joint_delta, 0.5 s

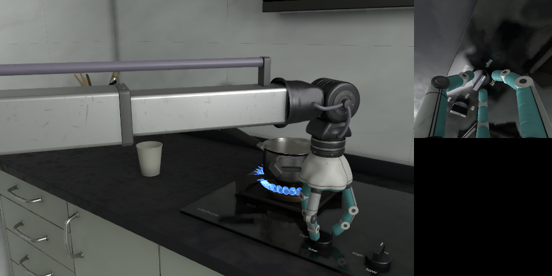R joints -39 227 227 0 -90 -35, 745 564 37, 0 0 -100, 28 96 0, 38, tips 0 -27 147, 23 14 146, -23 14 147. Torso joints 653. Camera 789 -128 400, -36 89 -27, 93 37 -1

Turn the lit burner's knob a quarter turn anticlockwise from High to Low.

R499500500500500501482t500511500i492495500m508495500 T501
